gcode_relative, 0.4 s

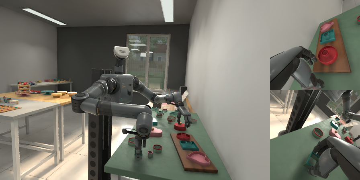R 408 -396 49, 0 0 -100, -39 92 0, 38, tips 17 20 124, 26 74 125, 6 74 124, -13 40 63. L 578 75 89, 1 -1 -100, -79 62 -1, 60, tips 17 -8 124, 27 -85 125, 6 -85 125, -13 -41 65. Base. Camera 691 -1133 481, -39 91 -13, 92 40 5

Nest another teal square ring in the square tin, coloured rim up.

T1 G91 G1 X44.4 Y47.7 Z45.9 A0.0 B0.0 C0.0 S23.0
T1 M100 (thumb) -0.4 -2.8 0.8
T1 M100 (index) -0.1 0.6 0.1
T1 M100 (middle) 0.0 -0.3 0.4
T1 M100 (ring) -0.1 0.1 -4.9
T2 G91 G1 X-23.7 Y112.2 Z-0.7 A0.1 B-0.1 C9.6 S63.4
